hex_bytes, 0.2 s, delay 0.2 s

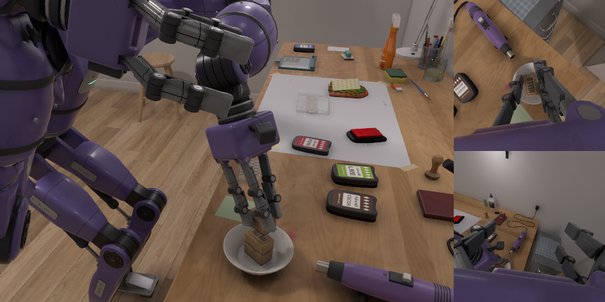R 14 117 385, 95 32 -3, -3 1 -100, 128. L 65 412 479, 29 90 -34, -76 0 -64, 29. Camera 533, 0 52 85, 100 0 0

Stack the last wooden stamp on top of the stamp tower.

8008008008008008000017C0809871800800800FFF
